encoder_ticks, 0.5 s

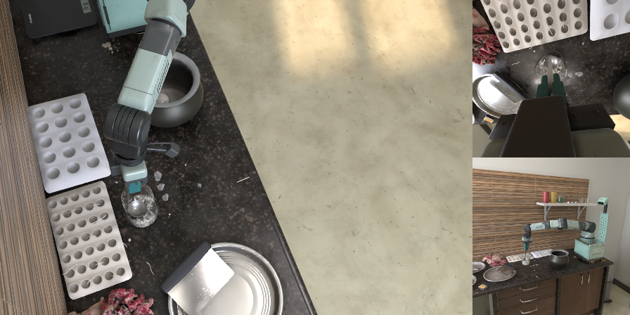R joints -12 78 -65 54 62 72 55, 650 -172 165, 5 -11 -99, -100 0 -5, 11. Camera 1192 -155 1204, -45 19 -87, 34 94 4
1907,2939,1305,2661,2754,2866,2672,11

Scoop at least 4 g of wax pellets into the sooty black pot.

1790,3013,1206,2654,2661,2827,2815,1
